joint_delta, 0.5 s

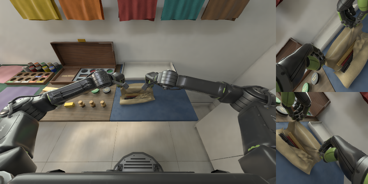R joints 76 39 -83 113 -142 66 -124, 529 -71 902, 22 1 -98, 89 40 20, 0, tips 15 44 122, 21 56 124, 4 54 124, -13 52 122, -28 54 109. L joints 65 42 -70 114 35 -71 52, 532 110 898, 21 0 -98, -93 31 -20, 0, tips 16 -44 122, 21 -57 125, 4 -54 123, -12 -53 122, -27 -55 109. Torso joints 363. Base. Head 0 49. Camera 102 0 1329, 66 0 -75, 0 -100 0

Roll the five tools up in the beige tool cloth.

R488507498548486538541500t502509496i500493498m500498499r500500500l500500500 L475521498566465477534500t501491497i499508498m500501500r500500500l500500500
